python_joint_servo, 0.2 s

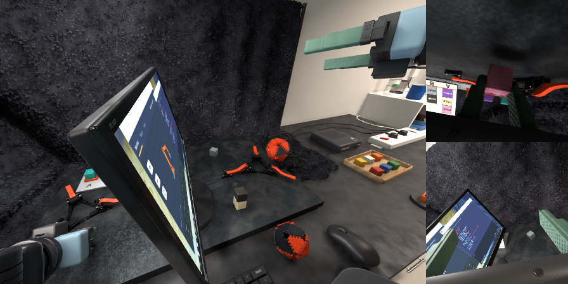R joints 69 73 34 129 83 -81 -139, 429 -408 1183, 96 21 -17, 16 -95 -26, 110. L joints 135 37 -106 123 -139 67 87, 574 98 826, 72 -18 -67, 24 97 1, 29. Torso joints 263. Base. Head -31 29. Camera 235 -46 1190, 75 -45 -48, -51 -86 0
right.servo_j([1.209, 1.282, 0.585, 2.259, 1.448, -1.411, -2.419])
right.gripper.move(0.110)
left.servo_j([2.353, 0.650, -1.855, 2.148, -2.427, 1.176, 1.511])
left.gripper.move(0.029)
torso.move(0.263)
base.move(0.000, 0.000, 0.000)
head.move(-0.536, 0.506)

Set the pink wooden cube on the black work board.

left.servo_j([2.341, 0.649, -1.858, 2.147, -2.443, 1.174, 1.516])
left.gripper.move(0.021)
